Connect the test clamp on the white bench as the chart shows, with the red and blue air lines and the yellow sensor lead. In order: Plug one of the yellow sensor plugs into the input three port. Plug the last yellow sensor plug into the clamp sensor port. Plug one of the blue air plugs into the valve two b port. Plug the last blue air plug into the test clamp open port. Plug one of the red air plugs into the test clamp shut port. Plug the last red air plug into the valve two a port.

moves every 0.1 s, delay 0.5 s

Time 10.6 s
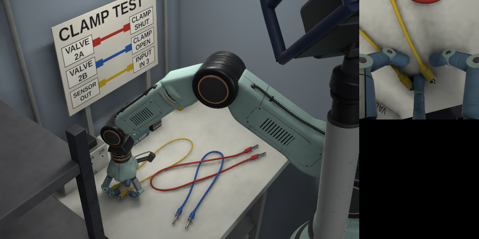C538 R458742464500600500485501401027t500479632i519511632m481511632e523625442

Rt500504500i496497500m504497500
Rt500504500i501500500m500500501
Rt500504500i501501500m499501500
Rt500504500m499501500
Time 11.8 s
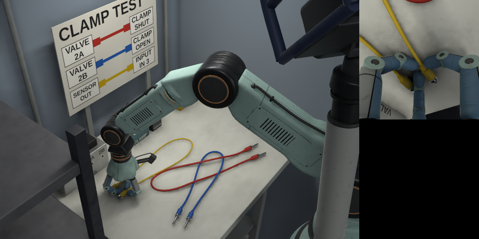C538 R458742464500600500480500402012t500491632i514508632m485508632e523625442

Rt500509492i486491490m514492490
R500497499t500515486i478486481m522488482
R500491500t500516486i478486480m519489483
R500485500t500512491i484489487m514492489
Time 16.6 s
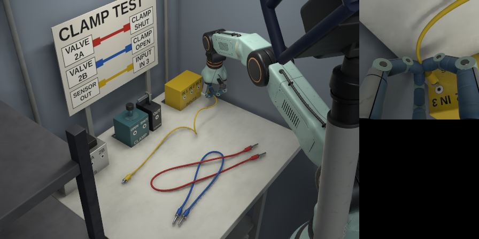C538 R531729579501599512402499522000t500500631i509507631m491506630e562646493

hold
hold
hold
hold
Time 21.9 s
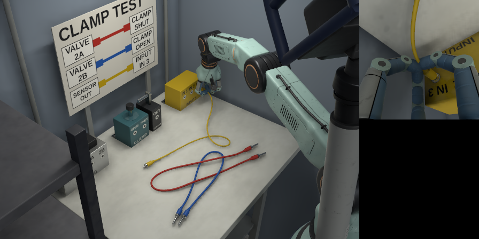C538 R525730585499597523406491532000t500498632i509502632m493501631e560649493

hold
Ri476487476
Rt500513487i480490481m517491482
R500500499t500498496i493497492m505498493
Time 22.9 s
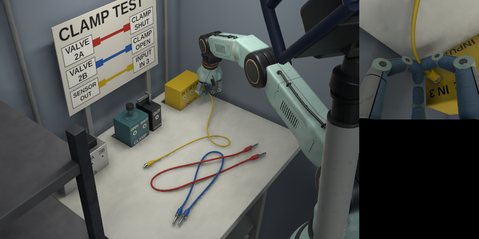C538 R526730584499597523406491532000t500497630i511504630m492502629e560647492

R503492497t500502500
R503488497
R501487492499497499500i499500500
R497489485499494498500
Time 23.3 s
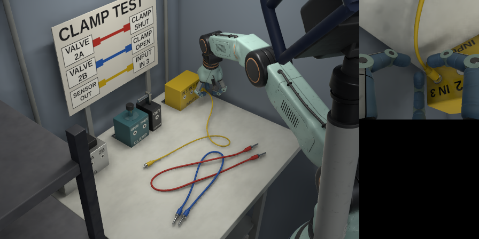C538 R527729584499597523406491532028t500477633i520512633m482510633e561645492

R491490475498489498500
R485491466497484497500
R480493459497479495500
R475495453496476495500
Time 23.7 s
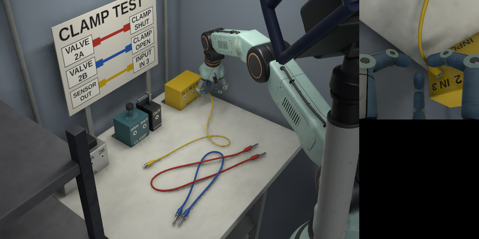C538 R528724581499597523405492529026t500479633i519511633m482510633e561640490

R473497451495475495500
R471498451495474495500
R471499451495474496500
R472500452495474497500
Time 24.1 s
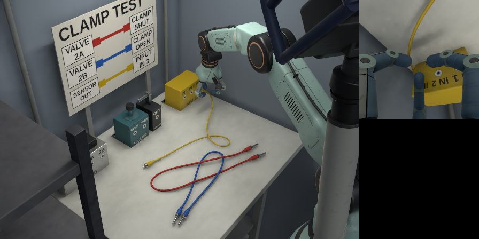C538 R522721567499598520400497507026t500479633i518511633m482510633e559627483

R471501451495474497500
R471501452495474497500
R471503452495474498500
R472505452495475498500
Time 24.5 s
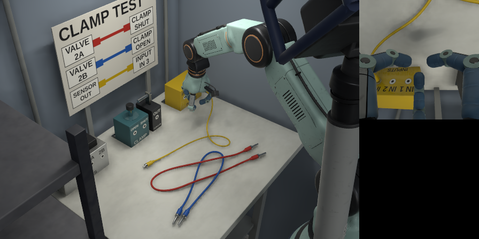C538 R510720545499599514405504469026t500479633i518511633m482510633e553618473

R473509454496476499500
R475513458496477499500
R480518466496481499500
R487521476497487500500
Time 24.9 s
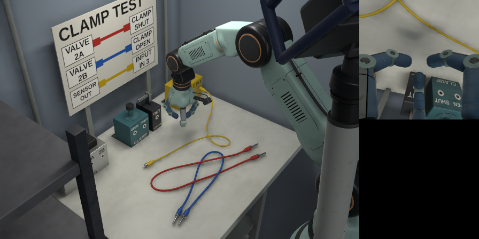C538 R498721523500600507425504434026t500479633i518511633m482510633e548613464

R492518486498493501500
R495512492499496501500
R498506496
R500502498500499500500
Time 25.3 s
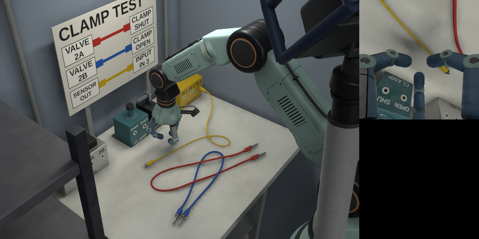C538 R487727504501600502452502412026t500479633i518511633m482510633e542614458

hold
hold
R493502499t500498500i502501500m498501500
R486506497t500496500i503502500m496502500
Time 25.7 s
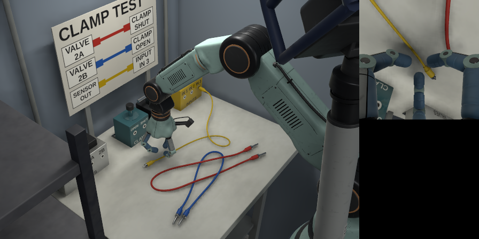C538 R485733500500600500459500409026t500479633i518511633m482510633e539616458

R482511495m497502500
R482514494i502501500
R488515496
R494514498
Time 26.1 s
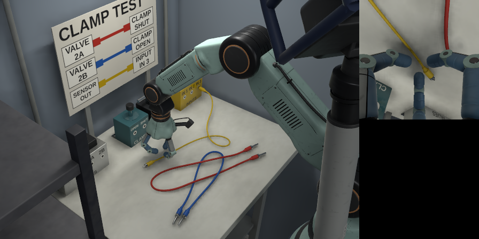C538 R484733499500600500460500409027t500479633i518511633m482511633e538617458

R498511500
R500507500
hold
hold
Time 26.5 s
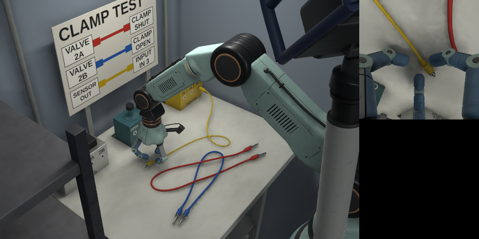C538 R477739497500600500460500409034t500475633i521513633m479512633e533623458

hold
Rt500506500i496498500m504498500
R501502500500499500500
Ri496497500m504498500
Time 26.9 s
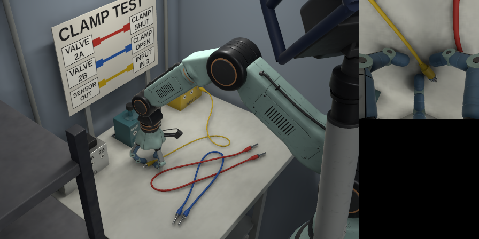C538 R476742497500600500460500409034t500475633i521512632m479512632e532625458

Rt500503500i496497500m504498500
Rm503498501
Rt500503501i496498501m503498501
Rt500503501i496498501m503498501
Rt500504500i496498500m504498500
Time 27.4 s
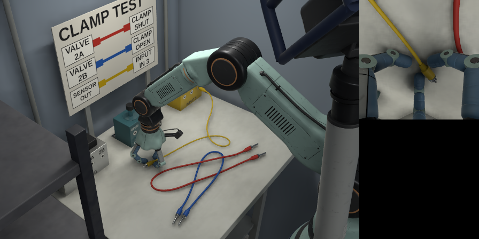C538 R477742497500600500460500408024t500481632i518511632m482511632e533625458

Rt500504500i501501500m499500500
Rt500504500m499501500
Rt500504500
Rt500504500
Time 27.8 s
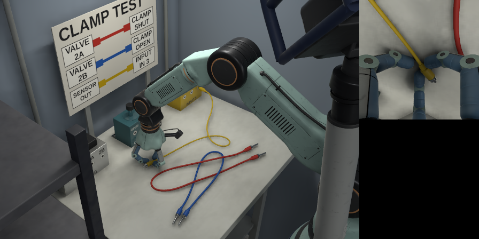C538 R477742497500600500460500408017t500484633i514508633m485508633e533625458

Rt500504500
Rt500504500
Rt500504500
Rt500504500
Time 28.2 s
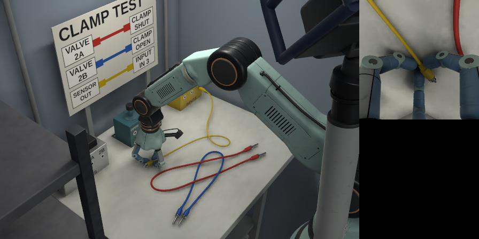C538 R477742497500600500460500408013t500489632i514508632m486508632e533625458

Rt500504500
Rt500503498i496497498m504497498
Rt500509492i486491490m514492490
R500501500t500515486i478487481m522487481
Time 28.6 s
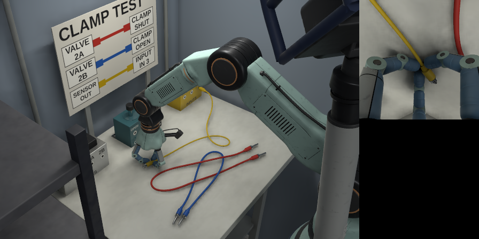C538 R477742497500600500460500408011t500494632i515509632m486508632e533625458

R500496500t500515487i479487481
R500491500t500511491i484489487m514492489
R500485499t500510493i486490490m513493491
R500481500m513493490
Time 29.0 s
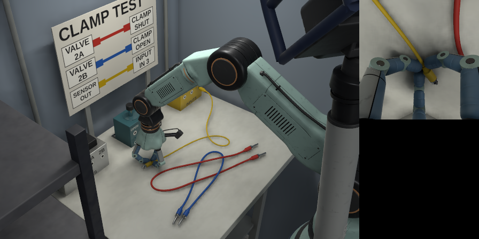C538 R477742497500600500460500408004t500497631i513508631m489506630e532625458

R500479500t500511492i486490489m514493490
R500481500m514493489
R499488500
hold
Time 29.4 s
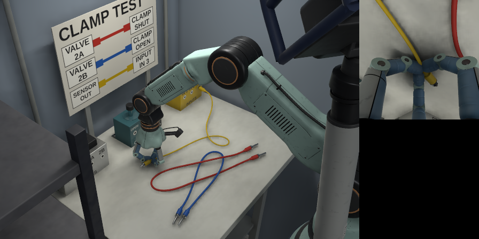C538 R477739497500600500460500408000t500499630i509507630m491504629e533623458

hold
hold
R503494505500505500500
R506487509500512501500
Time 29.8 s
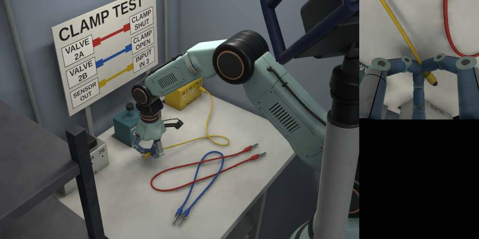C538 R477731497500600500460500408000t500499630i509507630m491504630e536619456

R510482514500519501500
R513481518500524501500
R515484522501528501500
R516489524501531501500t500512491i485489487m515492488
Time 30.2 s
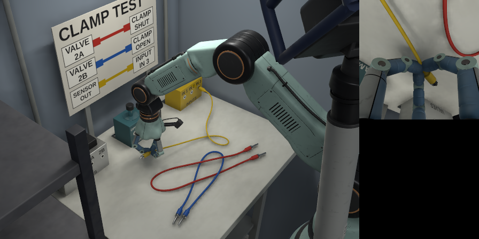C538 R477730498500600500458500409000t500499630i509507630m491504630e536618456

R516494525500532501500t500514489i483488484m518491485
R517498525500533501500t500515487i481487482m519489483
R517502525500533502500t500516486i480486480m521489481
R517505525501533502500
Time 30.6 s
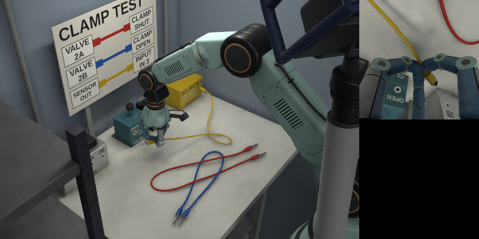C538 R482722505498600501429499430000t500499630i509507630m491505630e541614458

R516509524500531502500i480486481
R513513523500528502500
R506516521500522501500
R499516518500515501500t500515488i482487483m519489483
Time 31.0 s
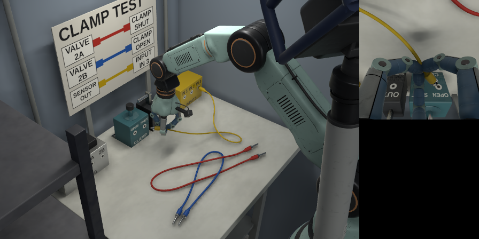C538 R489721517496600502404497473000t500500630i508507630m491505630e545615463

R494512512t500511491i486489488m515491488
R493507507501502500500
R496503503
hold
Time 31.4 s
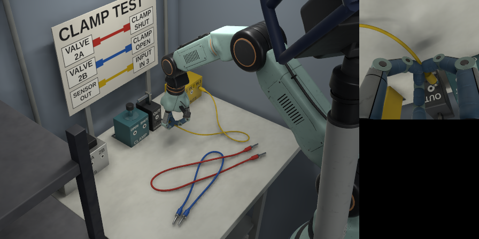C538 R494727528495600503402495517000t500500630i508507630m491505630e546619469

Rt500510493i487490490m513493490
Rt500507495i491494493m509495493
Rt500510493i487491490m513492490
R498499502t500512490i485490487m515491487
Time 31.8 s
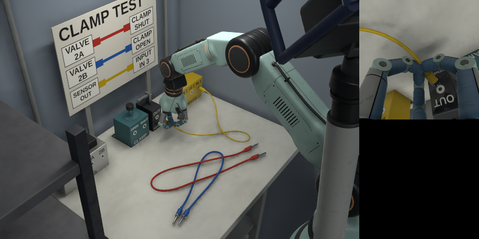C538 R492730531495600504402494521000t500500631i508507630m491505630e544624471

R497499504500501501500
R496499504i484490487
R496499504
R495500503
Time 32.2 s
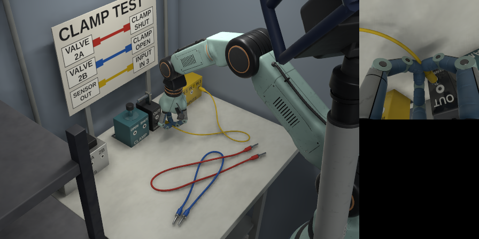C538 R492730531495600504402494521000t500500631i509506631m491505631e544624471

R496502503500501501500
R496502504
R497501503501503502500
R496500503503505504500t500513490i484490486m516491487
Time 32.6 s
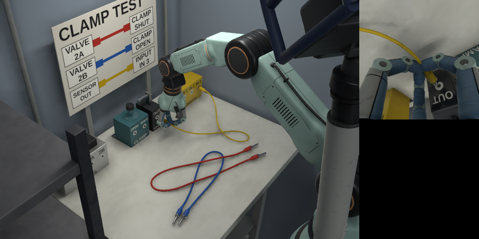C538 R490729533494600504403493522000t500500631i509506631m491505631e544626472

R496498504503505504500t500515488i482489483m518489484
R495498505503505504500t500517485i479488480m520488480
R494499505503506505500i478487479m521488479
R493499506503505504500t500518484
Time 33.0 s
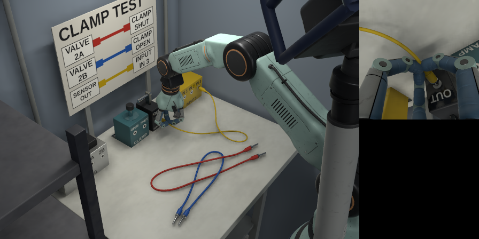C538 R489730534493600505403492524000t500500631i509506631m491505631e544627472

R492499507
R491500507500501501500
R491499508
R490499509
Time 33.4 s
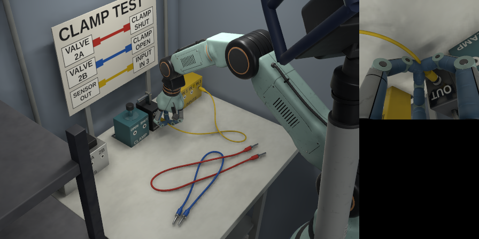C538 R488730534487599510406484531000t500499631i509505631m492505631e545625471

R488499509
R498501501500500500500m521490478
R499500500
hold
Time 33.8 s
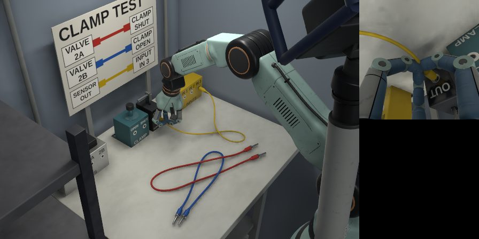C538 R487730535485598510407483533000t500498631i509503631m493502631e544626472

hold
hold
hold
R498499501501501500500
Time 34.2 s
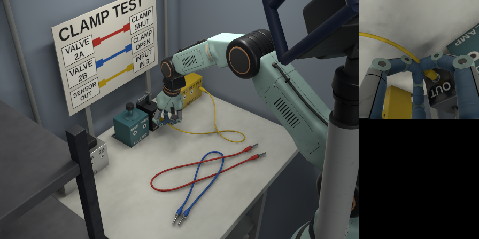C538 R487730535485598510407483533000t500499631i509503631m493503631e545625472

R499499499
R500499498t500519484i477489478
R501499498i477488478
hold
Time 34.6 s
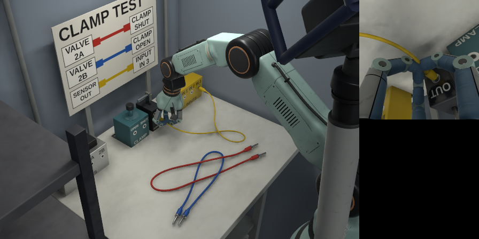C538 R487730535485598510407483533000t500499632i509503631m493503631e544625472

Rm521488477
hold
hold
Rt500515486i479488480m519489480
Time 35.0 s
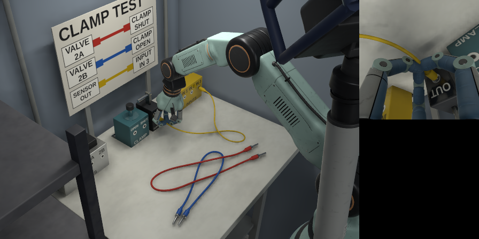C538 R487730535485598511407482534000t500500632i509505631m493504632e545624471

Rt500501494i490494490m508495490
R500500500500499500500t500485500i504502499m494504499
Rt500481501i509506501m489507501
R503499498t500478504i510508503
R503498497t500486501i509507502
R502497497t500496500i508504502
R503495498t500501499i501500500
R504491498
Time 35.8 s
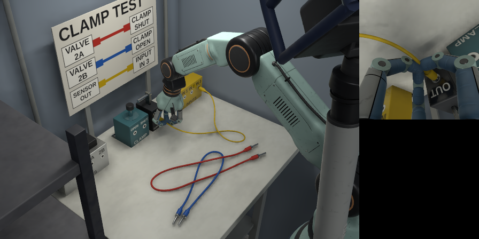C538 R487730535485598511407483533003t500494630i512505630m491504630e545624471

R504488496t500502500i497498500
R505487491501495499500
R507489485501489498500
R510491478501483497500
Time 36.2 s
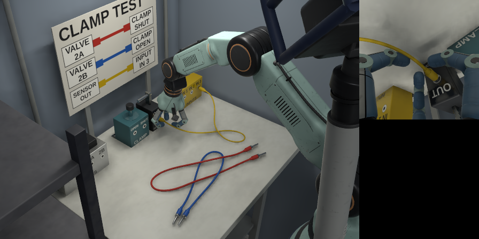C538 R488729534485598511407482533029t500477633i521512633m482510633e546622470

R513492471501477496500
R516494464501472495500
R518496460501470495500
R518497459501469495500
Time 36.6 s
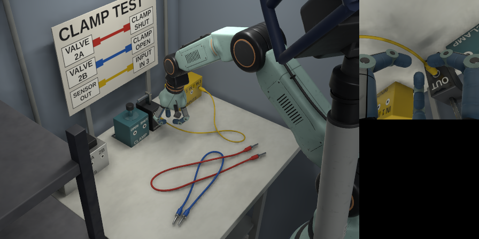C538 R490724531486598511405483528026t500479633i518511633m482510633e548616467

R518498459501468494500
R518499459500468494500
R518500459499468495500
R519501459499468496500
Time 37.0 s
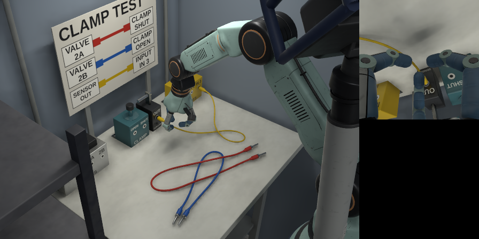C538 R497721517488599509401489491025t500479633i518510633m482510633e552606459

R519502460499469496500
R518504459499469496500
R518507459499468496500
R517511462498470496500
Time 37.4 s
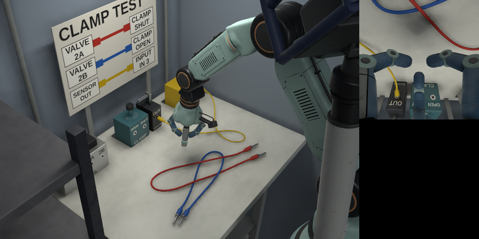C538 R505720499492599506417497445025t500479633i518510633m482510633e557598450

R516515465498473497500
R512519473499479498500
R508520481499485498500
R505516489499491499500
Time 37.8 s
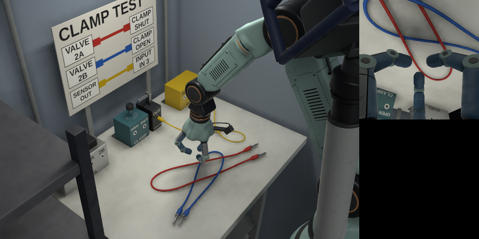C538 R514722481495600503452500412025t500479633i518510633m482510633e560592442

R503510494499495500500
R502505497
hold
hold
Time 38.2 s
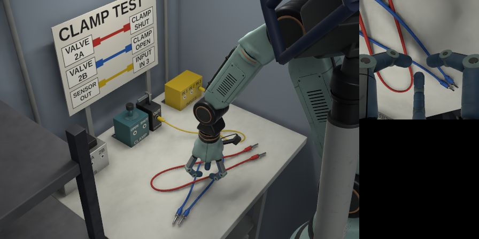C538 R521730466500600500490500401025t500479633i518510633m482510633e558593441

R495503498
R490506496
R487510496
R487514496
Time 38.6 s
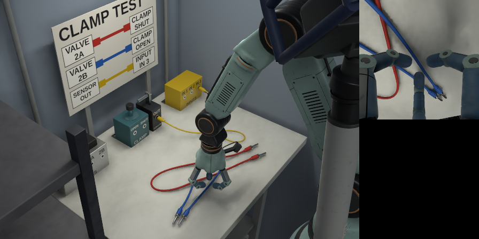C538 R522733464500600500495500400025t500479633i518510633m482510633e557594442

R491515497
R497513498
R499509500
R500505500
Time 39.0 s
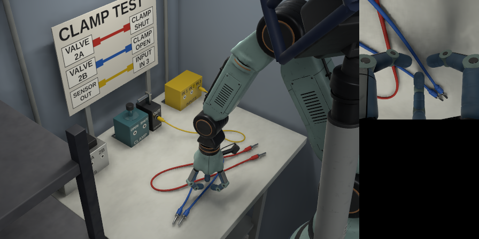C538 R519735463500600500494500400025t500479633i518510633m482510633e553596442

R500503500
hold
R500500500
hold
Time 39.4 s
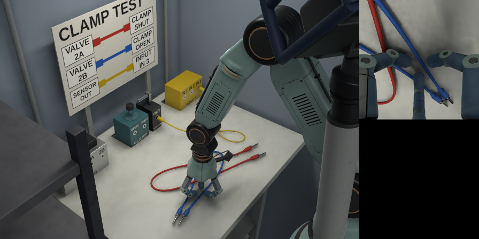C538 R516741462500600500494500400025t500479633i518510633m482510633e548600444

Rt500504500i496497500m504498500
hold
R500501500t500504500i495497500m504498500
Rt500504500i495498500m504497500
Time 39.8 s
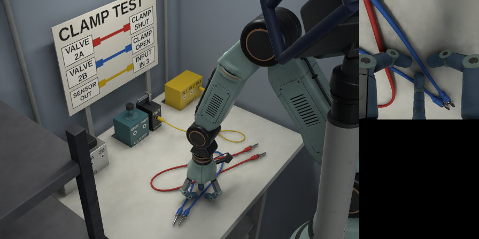C538 R516742462500600500494500400025t500479633i518510633m482510633e548600445

Rt500504500i496498500m504497500
Rt500504500
Rt500505496i492495494m508495494
Rt500510493i485491489m515492489
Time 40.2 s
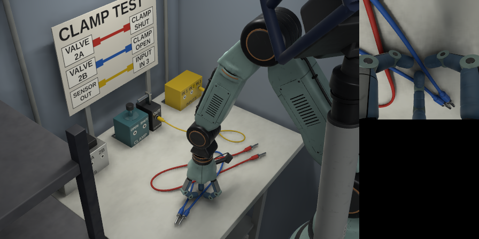C538 R516742462500600500494500400016t500484632i513507633m486508633e548600445

Rt500510493i484491488m515491488
Rt500508495i487493490m513493491
Ri489494492m511494493
R501497500t500506496i490495493m510494493
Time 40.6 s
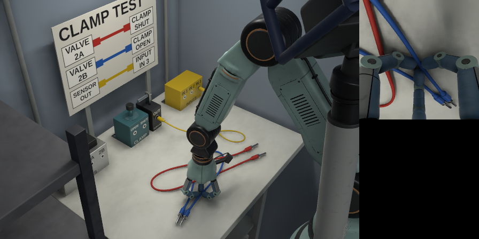C538 R516742462500600500494500400010t500487632i511506633m488506633e548600445

R503494499500499499500t500506497i491495494m509495494
R507492497501493499500t500505497i492496495m508496495
R512491495501488500500m507496495
R514494493500485500500t500504498i493497496m506496496
